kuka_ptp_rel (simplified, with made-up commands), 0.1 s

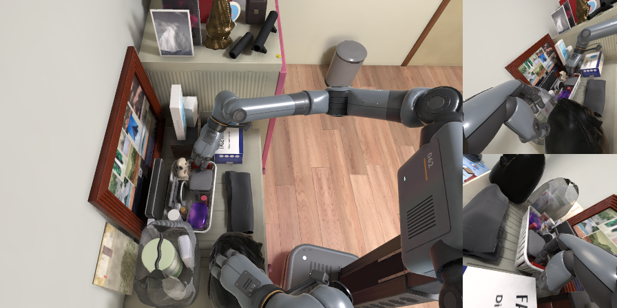R joints 43 34 -31 78 77 -61 -55, 684 -115 1153, 24 9 -97, 22 97 14, 8, tips 17 29 123, 25 64 125, 6 44 75, -13 40 66. L joints 4 75 10 138 76 -64 26, 495 234 1360, 11 -17 -98, -89 42 -18, 30, tips 17 -24 123, 26 -70 125, 6 -70 125, -15 -70 121. Torso joints 925. Camera 494 361 2058, 10 -50 -86, -97 -22 2

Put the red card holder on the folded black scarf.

R: PTP_REL {A1 -0.06, A2 -0.12, A3 -0.06, A4 -0.17, A5 -0.03, A6 0.15, A7 -0.14}
R: GRIP(0.0)
R: SET_thumb({thumb_x 0.0, thumb_y 2.3, thumb_z -0.4})
R: SET_index({index_x -0.5, index_y -2.3, index_z -0.9})
L: PTP_REL {A1 0.06, A2 0.03, A3 -0.07, A4 0.03, A5 -0.03, A6 0.00, A7 0.07}
